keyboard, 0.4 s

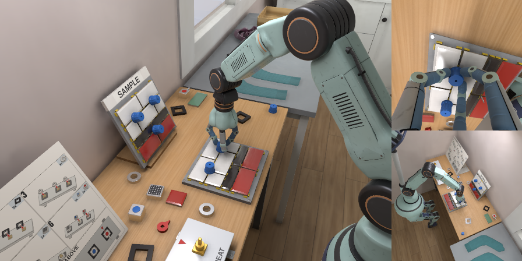R 84 688 822, 0 100 0, 79 0 -62, 25, tips 0 -22 146, 17 6 145, -9 19 145. Base. Camera 732, 0 61 79, 100 1 0

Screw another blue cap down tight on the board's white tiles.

> z20 thumb 0 -6 1 index 10 8 2 middle -14 -3 1
